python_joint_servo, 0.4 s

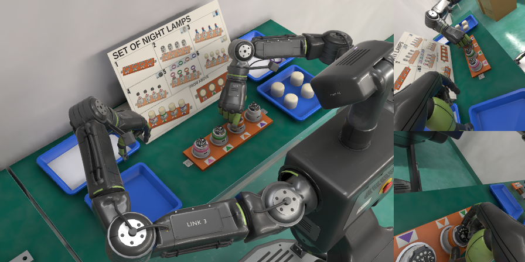R joints 82 30 -81 92 117 -79 -65, 404 -35 40, -2 0 -100, -58 82 1, 26, tips 17 19 107, 16 74 107, 6 44 64, -10 42 58, -22 41 52. L joints 112 70 -96 92 129 -83 -55, 431 313 171, -2 -1 -100, -17 98 0, 40, tips 15 -9 124, 15 -84 125, 7 -43 74, -10 -40 66, -22 -39 59. Torso joints 288. Base. Camera -256 712 1106, 50 -44 -75, -66 -75 0
right.servo_j([1.430, 0.523, -1.408, 1.614, 2.049, -1.387, -1.136])
right.gripper.move(0.026)
right.move_thumb(0.017, 0.019, 0.107)
right.move_index(0.016, 0.074, 0.107)
right.move_middle(0.006, 0.044, 0.064)
right.move_ring(-0.010, 0.042, 0.058)
right.move_little(-0.022, 0.041, 0.052)
left.servo_j([1.959, 1.217, -1.683, 1.606, 2.257, -1.457, -0.953])
left.gripper.move(0.040)
left.move_thumb(0.015, -0.009, 0.124)
left.move_index(0.015, -0.084, 0.125)
left.move_middle(0.007, -0.043, 0.074)
left.move_ring(-0.010, -0.040, 0.066)
left.move_little(-0.022, -0.039, 0.059)
torso.move(0.288)
base.move(0.000, 0.000, 0.000)

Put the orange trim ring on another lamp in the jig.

right.servo_j([1.460, 0.519, -1.383, 1.612, 2.072, -1.417, -1.112])
right.gripper.move(0.031)
right.move_thumb(0.016, 0.013, 0.109)
right.move_index(0.015, 0.079, 0.108)
right.move_middle(0.006, 0.045, 0.065)
right.move_ring(-0.011, 0.042, 0.057)
right.move_little(-0.021, 0.041, 0.052)
left.gripper.move(0.039)
left.move_middle(0.007, -0.043, 0.075)
left.move_little(-0.021, -0.039, 0.059)
